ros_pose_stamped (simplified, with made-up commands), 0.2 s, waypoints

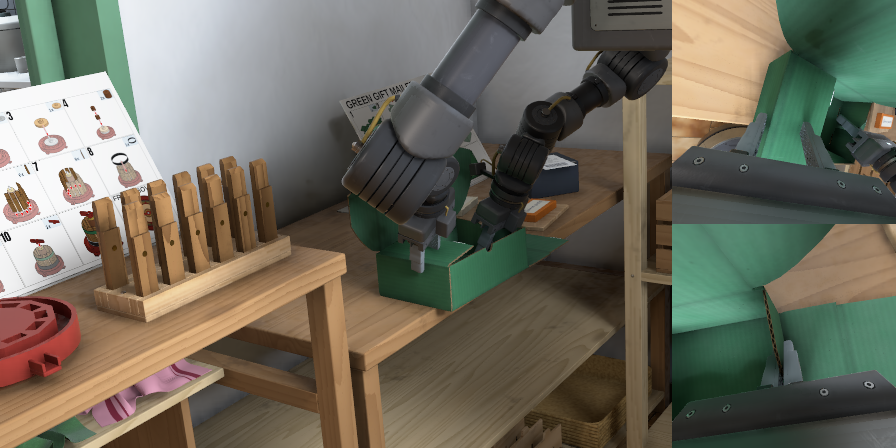R 465 -126 748, 46 -1 -89, -2 -100 0, 3. L 437 103 820, 35 -39 -85, 1 -91 42, 48. Base. Camera -420 1337 1331, 62 -73 -28, -78 -62 -10
right_pose: {position: {x: 0.4649, y: -0.1255, z: 0.7483}, orientation: {x: 0.972, y: -0.008, z: 0.237, w: 0.005}}
right_gripper: {position: 0.0026}
left_pose: {position: {x: 0.4367, y: 0.1025, z: 0.8201}, orientation: {x: 0.962, y: 0.040, z: 0.172, w: 0.210}}
left_gripper: {position: 0.0476}
base: {forward: 0.0000, left: 0.0000, turn_left: 0.000}

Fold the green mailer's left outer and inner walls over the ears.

right_pose: {position: {x: 0.4647, y: -0.1258, z: 0.7402}, orientation: {x: 0.971, y: -0.004, z: 0.240, w: 0.000}}
right_gripper: {position: 0.0001}
left_pose: {position: {x: 0.4452, y: 0.0973, z: 0.8085}, orientation: {x: 0.975, y: 0.028, z: 0.177, w: 0.128}}
left_gripper: {position: 0.0474}
base: {forward: -0.0001, left: 0.0000, turn_left: 0.001}
